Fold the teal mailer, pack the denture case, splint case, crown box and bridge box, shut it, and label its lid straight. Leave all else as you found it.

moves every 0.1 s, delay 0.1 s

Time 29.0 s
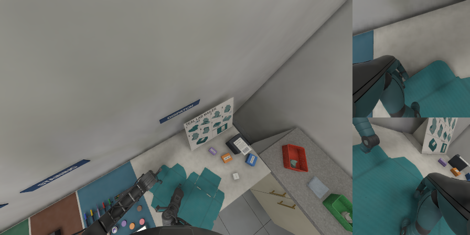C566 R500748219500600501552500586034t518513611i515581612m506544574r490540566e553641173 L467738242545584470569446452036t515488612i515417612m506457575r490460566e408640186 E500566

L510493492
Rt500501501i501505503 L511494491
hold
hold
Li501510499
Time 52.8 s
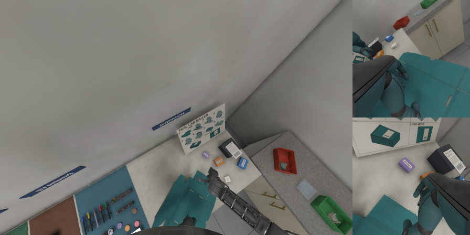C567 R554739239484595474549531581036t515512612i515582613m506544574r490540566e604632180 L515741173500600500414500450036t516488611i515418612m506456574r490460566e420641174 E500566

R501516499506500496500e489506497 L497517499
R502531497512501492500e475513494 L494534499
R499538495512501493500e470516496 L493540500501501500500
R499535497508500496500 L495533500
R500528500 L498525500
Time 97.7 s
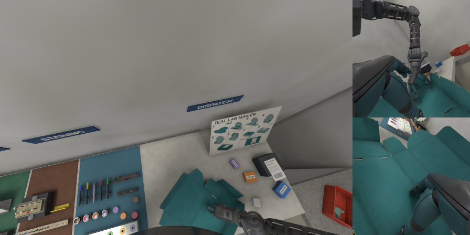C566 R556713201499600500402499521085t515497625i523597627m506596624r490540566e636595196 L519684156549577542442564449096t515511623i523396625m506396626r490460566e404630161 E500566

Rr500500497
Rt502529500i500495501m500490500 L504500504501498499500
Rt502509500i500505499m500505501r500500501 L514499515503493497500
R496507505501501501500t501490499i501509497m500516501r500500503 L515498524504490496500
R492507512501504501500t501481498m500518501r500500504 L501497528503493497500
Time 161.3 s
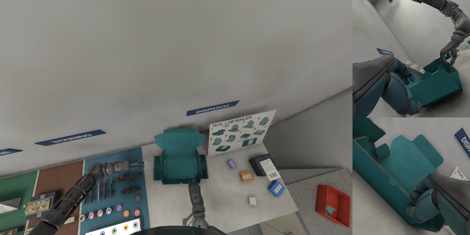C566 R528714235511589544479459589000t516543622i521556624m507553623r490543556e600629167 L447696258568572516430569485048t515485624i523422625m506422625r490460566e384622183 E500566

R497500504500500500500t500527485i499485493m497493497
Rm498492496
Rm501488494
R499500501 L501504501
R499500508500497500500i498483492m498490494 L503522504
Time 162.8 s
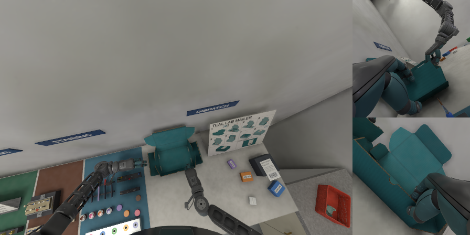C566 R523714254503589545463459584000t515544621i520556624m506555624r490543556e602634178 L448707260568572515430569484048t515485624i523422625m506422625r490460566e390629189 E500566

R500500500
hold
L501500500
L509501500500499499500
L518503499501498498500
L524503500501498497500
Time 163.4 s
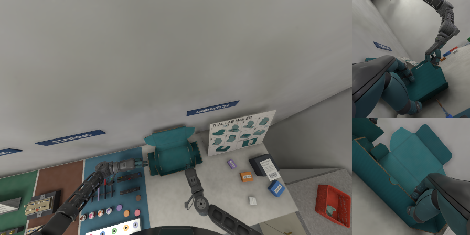C566 R523714254503589545463459583000t515544621i520557624m506555624r490543556e602634178 L450707260568572516430570483048t515485624i523422625m506422625r490460566e390629188 E500566

Rt501524487i500483492 L524503501501499497500
L523501504501500497500
L523499504501500497500
L523497505
L523497505500500499500
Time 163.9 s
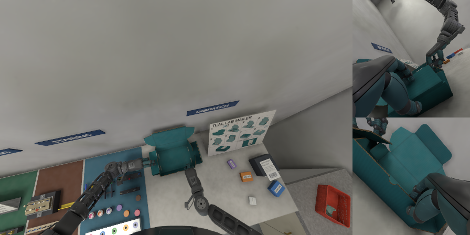C566 R523714254503589545463459583000t516544621i523556624m506555623r490543556e602634178 L463707261572567518435574484048t515485624i523422625m506422625r490460566e396633189 E500566

L523496506m500500501
L522495506
L514497504
hold
Lt500498501
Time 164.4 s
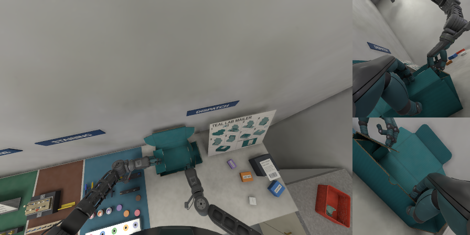C566 R523714254503589545463459583000t516544621i523556624m506555623r490543556e602634178 L472706264572567518435574484049t515486624i523422625m506422626r490460566e399635190 E500566

hold
R499501501499500500500 L500500502i500501500m500501500
R497500510496500499500 L499500510i501500500
R495499521493500498500 L497500518
R493499528492500498500 L496500524
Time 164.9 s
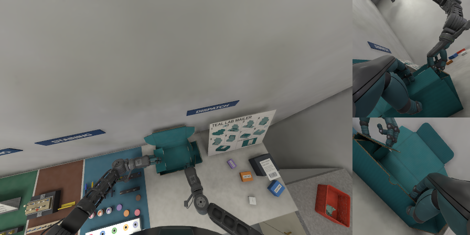C566 R523714256504591542463462585000t516544621i523556624m506554623r490543556e601634178 L471706266572567518435574484047t515485625i524422625m506422626r490460566e399636191 E500566

R493499527491500498500 L496500524500501501500e506505517
R494499525492501498500 L497500522t499498499i499500500e505505516
R494500524492501498500 L497500520
R494500521493500499500 L497501518
R495500518494500499500 L497500516500501500500
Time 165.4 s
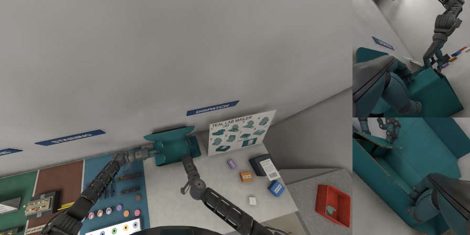C566 R520713265508596529463476590000t516544621i523556624m506554623r490543556e597639182 L469706273571568517434573484048t515485624i523422625m506423626r490460566e401638195 E500566

R497500516495500499500 L498500513
R497500513496500499500 L498500510
R498500507497500499500 L500500506
Lt499498500
hold
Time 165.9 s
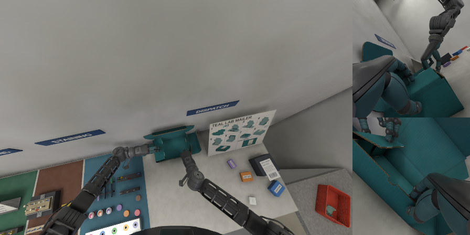C566 R518713270509597522463483591000t516544621i523556624m506554623r490543556e595642189 L468706278572568516434573485047t515485624i523422625m506423626r490460566e402639200 E500566

Ri497483492m500489495
hold
L500500500500500502500m500501500
R498501502497500500500 L503501500498499507500t500492500i500504500m500504499r500500499
R498501503495500499500 L507502499497499513500r500500497
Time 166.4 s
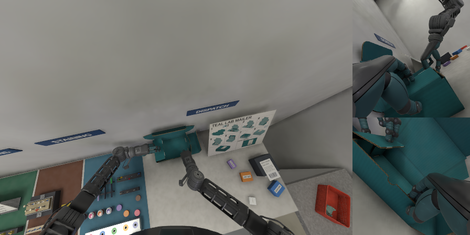C566 R518713270509597522463483591000t517543622i525556624m508554624r490543556e595642189 L469706278570569516432572484047t515484624i523422625m506423626r490460566e402639200 E500566

R498501503496500499500 L507502499496499517500m500504499
L506502499496500518500t501494499i500503499m500504499
R499501500t500527486m497491495 L505502500496500518500t501497500i500501500m500502500
L505503501496500518500t501500500m500500501r500500502
L505503501496500517500t501502500i500499500m500498501r500500503
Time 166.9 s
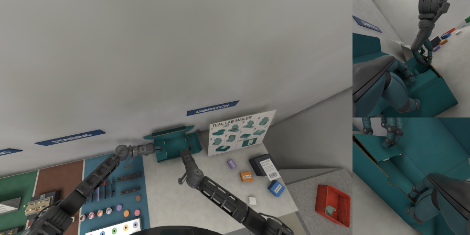C566 R518713271511598517463488592000t517543622i525555624m506554623r490543556e595642191 L471708278546588511415548479037t514479624i523427625m506428624r490460563e393633201 E500566

Rm500490495 L504504501496500517500i500499500
L503505501496500518500e492491522
L502506501496500518500i500504500
L501509501496500516500t501492499i500503500m500504499r500500499
L499511500496500513500r500500498
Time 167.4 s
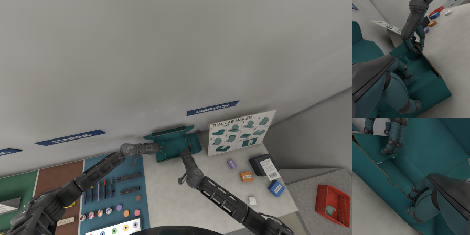C566 R518713271511598517463488592000t517543622i525555624m507554624r490543556e595642191 L472711278517598505404518477039t515481624i523428625m506426625r490460566e387628211 E500566

L495510497499500504500t500492499i500501500m500504499
L490507495501500496500t500494499i500503499m500503499r500500498
L487505494502500493500t500495499i500504499m500504499
L488504496t500497500i500503500m500503500r500500498
L493501499
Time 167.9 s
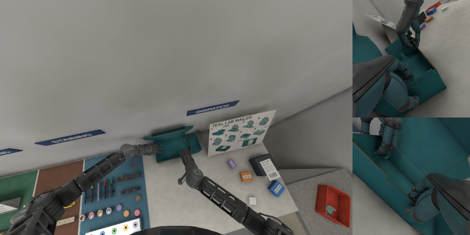C566 R517713271510598517463488592000t517543622i525555624m507554624r490543556e594642191 L469714276516599504404517477028t515472623i524429625m506429624r490460563e387628212 E500566

L498499501
hold
L500499501t500498500i500506499m500505499
L499500501m500505499
L499500501500500499500t500498500
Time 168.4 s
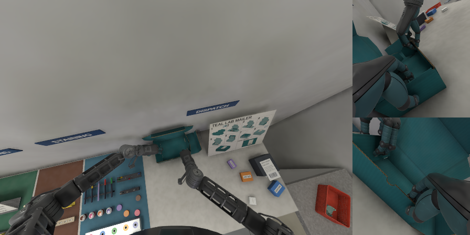C566 R517713271510598517463488592000t517543622i525555624m507554624r490543556e594642191 L469714276516599504404517477026t515470623i524429626m506430625r490460562e387627211 E500566

L498500501t500497499i499505499m500505499
Rt500527485i495483491 Lt500496499i499505499
Lt500495499m500505499
Lt500494499i499506499m499505499
Lt500493498m499506498r500499499
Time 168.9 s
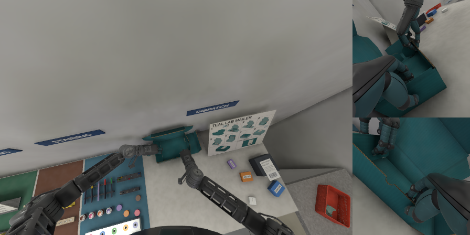C566 R518713271510598517463488592000t519542622i530554624m507553623r490543556e594642191 L469714276517598504404518477022t516469623i524432625m507432625r490460562e387627211 E500566

Rt498527485i490483491m499492495 Lt500492498i499506499m499506498
Lt501491498i500507499m500507498
L499500500501500496500t501490497i500507498
L498500500502500489500t501489497i499508498m500508498r500500499
L497500499504500483500t501487496i499509498m500508497
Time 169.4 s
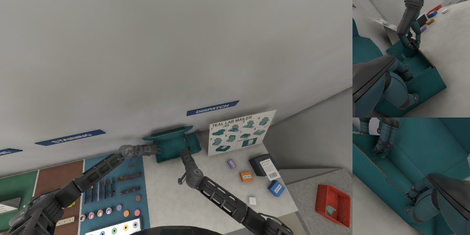C566 R518713271510598517463488592000t518543622i527555624m507553623r490543556e594642191 L468714276521598505405521477018t516467623i524434625m506434625r490459561e387627211 E500566

L497501499504500481500t501486496i499509498m500509497
L497501500505499481500t501485495m500509496r500500499
L497501500505500481500t501484495i499510497m499510496
L498501500504500484500
L500500501502500491500t501483494i498512496m499512495
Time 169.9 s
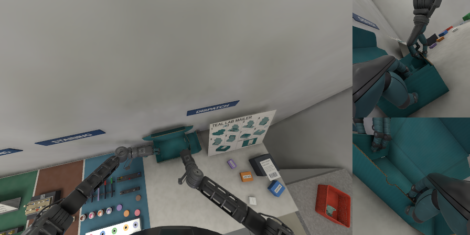C566 R518713271510598517463488592000t518543622i527555624m507553623r490543556e595642191 L467714276550586512417552480016t516465623i524435626m506435625r490459560e394633202 E500566

Rt499527485i492481490m498492496 L501500501
Lt502482493i498513496m500513494r500499499
Lt502481493
Rt501527486i495481491m500491495 Lt502480493i498514496m499514494
Lt502479492i498514495r500500499
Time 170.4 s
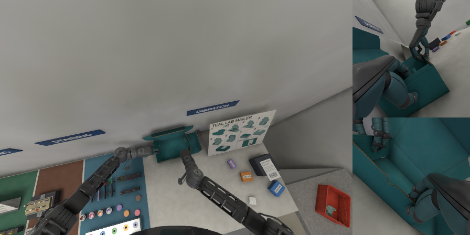C566 R518713271510598517463488592000t517543622i524555624m506554624r490543556e595642191 L468714276554583513419555480015t516465622i524435626m507435626r490458559e396635201 E500566

L501499501t502478491i498515495m499515493
Ri499483492m499491496
L501499501t503477490i498516494m499516492r500500499
Lt503476489m499517492
hold
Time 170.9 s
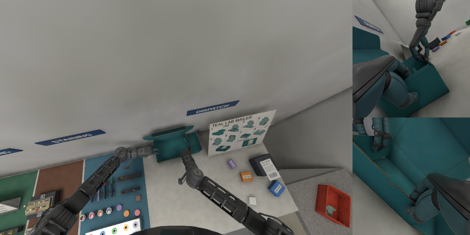C566 R518713271510598517463488592000t516543622i522555624m507554624r490543556e595642191 L468714276554583513419555480014t515464622i524435626m507435626r490458558e396635202 E500566

Lt503474488i497517493r500499499
L501499500500500500500t503473488i497518494m498518491
L502499500499500506500
L503499501497500514500t503472486i497518493m498519490
L503499501496500519500
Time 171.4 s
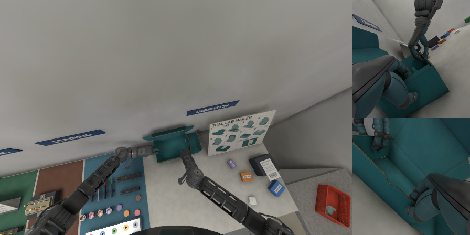C566 R518713271510598517463488592000t516543622i522555624m507554624r490543556e595642191 L468714276549587512416550479013t515464622i524436625m506436625r490457557e395634202 E500566

L503499501495500520500
L503499501495500520500t504471486i498516494m500516492r500500499
L503499501495500519500
L503499501496500519500i498513495m499513494
L503500501496500520500
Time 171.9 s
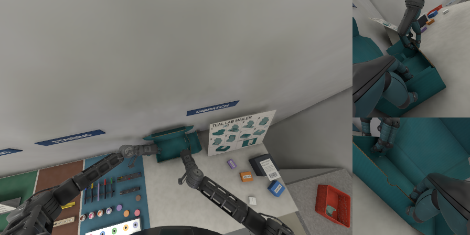C566 R518713271510598517463488592000t516543622i522555624m507554624r490543556e595642191 L469714276516599503404516477009t515464623i523440624m507440623r490457556e385626213 E500566

L503500501495500521500t504467484i498514496m498514495
L503500502495500520500
L502500502497499514500
hold
hold
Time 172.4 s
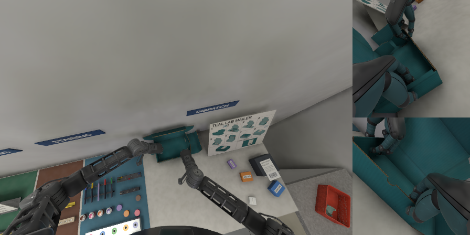C566 R518713271510598517463488592000t517543622i522555624m507554624r490543556e595642191 L469714276487599497404486476005t514464623i523444624m505443623r490457556e389627221 E500566

Lt505467482i499510496m501510495
hold
hold
L499500500
L499500499
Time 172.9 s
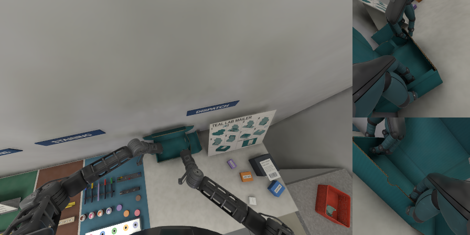C566 R518713271510598517463488592000t517543622i522555624m507554624r490543556e595642191 L469714277487599497404486476005t515463623i523443624m507443623r490457556e389627221 E500566

hold
hold
Rt501527485i498484492m498490494
hold
L499501500501501497500
L497504499503501489500
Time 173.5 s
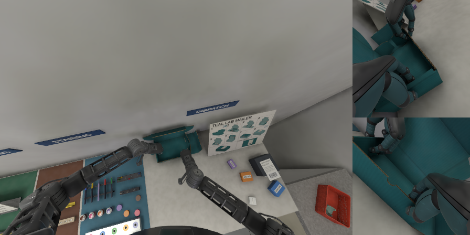C566 R518713271510598517463488592000t517543622i524555624m506554624r490543556e595642191 L469714276487599497404487476005t515463623i524443624m507443623r490457556e389627221 E500566

L496506499504500482500
L496508498504500479500
L496509499504500482500t502482493i499506498m499506498
L498510499503499490500t500499500i500501500m500501500
L500510499t500502501i500501500m500501500
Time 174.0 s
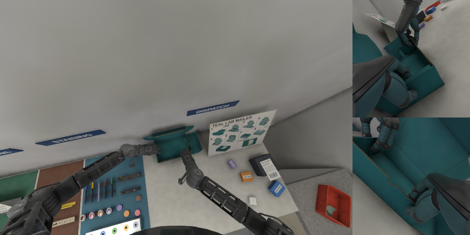C566 R518713274511598517463488592000t516543622i524555624m506554623r490543556e595642194 L468715280516599504404517477004t516461622i524442624m507442623r490457556e385624220 E500566

L500511499
L499511499t500501500i500498500m500498500
Lt500501500i500497500
L498512498t499501499m500497499
L498512498m500498499r500500502
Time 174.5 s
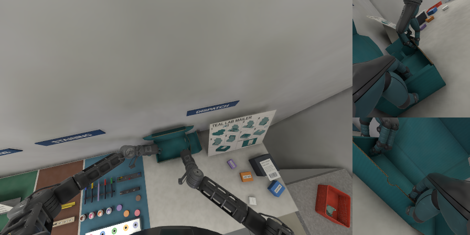C566 R518713274510598517463488592000t517543622i524555624m506554623r490543556e594642194 L469716280517598506404518477012t516467623i524440624m507440623r490457554e385625219 E500566

Lt500498500i499499501m499499501r500503512
L498509498t501484496i499505499m498506500r500503510
L498508498t503472489i498512496m498512496r500501507
Lt504467485i498516494m499515493r500499501
Lt503472487i498513495m500513494r500498499
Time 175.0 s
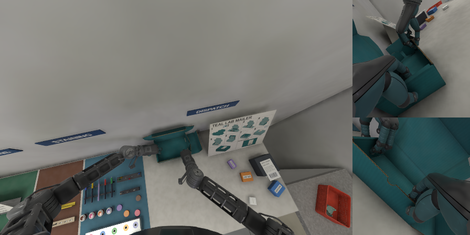C566 R518713271510598517463488592000t516543622i524555624m506554623r490543556e595642191 L468716277517598507404518477009t516464623i524440625m506440624r490459558e385625215 E500566

Lt503474489r500499499
Lt502479491i498508497m499508496
Lt501484494i499504498m499505498r500500499
Lt501488496i499502499m499502499
Lt500493498i500501500
L499509498t500498500i500501500m500501500r500501501
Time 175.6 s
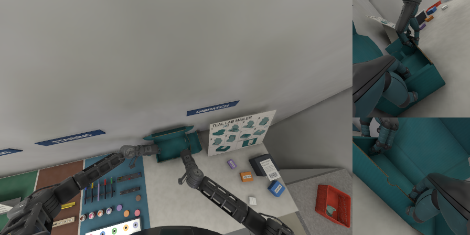C566 R518713271510598517463488592000t516543622i524555624m506554623r490543556e595642191 L468716277516598506404517477006t516464623i523443624m506443623r490456556e385625215 E500566

Lt500501500i500499500m501499500
Lt500503500i500496500m501496500
Lt500503500i500495500m500495500r500500501
Li500498500m500496500
Lt500502499
Lt500501499r500500502
